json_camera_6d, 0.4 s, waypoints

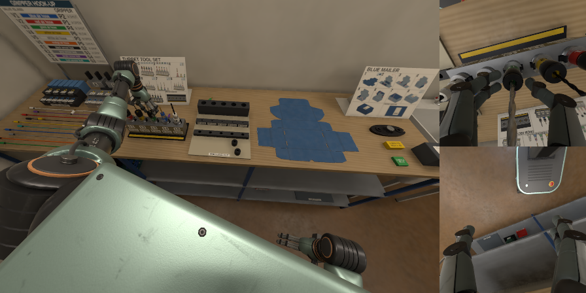R 308 393 567, 0 54 84, -91 -35 23, 126, tips 0 -75 146, 12 74 147, -12 74 147. L -386 -192 807, 0 55 84, -94 -29 20, 40, tips 0 30 145, 12 -27 146, -12 -27 146. Base. Head 24 57. Camera 737, 0 -55 -84
{"right": {"position": [0.308, 0.393, 0.567], "rotation": [-0.417, 0.765, -0.491, -0.909, -0.349, 0.228], "gripper": 0.126, "thumb": [0.000, -0.075, 0.146], "index": [0.012, 0.074, 0.147], "middle": [-0.012, 0.074, 0.147]}, "left": {"position": [-0.386, -0.192, 0.807], "rotation": [-0.352, 0.783, -0.513, -0.936, -0.292, 0.197], "gripper": 0.040, "thumb": [0.000, 0.030, 0.145], "index": [0.012, -0.027, 0.146], "middle": [-0.012, -0.027, 0.146]}, "base": [0.000, 0.000, 0.000], "head": [0.425, 0.989]}

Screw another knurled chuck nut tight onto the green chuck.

{"right": {"position": [0.308, 0.394, 0.567], "rotation": [-0.417, 0.765, -0.492, -0.909, -0.349, 0.228], "gripper": 0.126, "thumb": [0.000, -0.075, 0.146], "index": [0.012, 0.074, 0.147], "middle": [-0.012, 0.074, 0.147]}, "left": {"position": [-0.386, -0.194, 0.804], "rotation": [-0.353, 0.782, -0.513, -0.936, -0.293, 0.197], "gripper": 0.045, "thumb": [0.000, 0.032, 0.145], "index": [0.012, -0.030, 0.147], "middle": [-0.012, -0.030, 0.147]}, "base": [0.000, 0.000, 0.000], "head": [0.423, 0.989]}
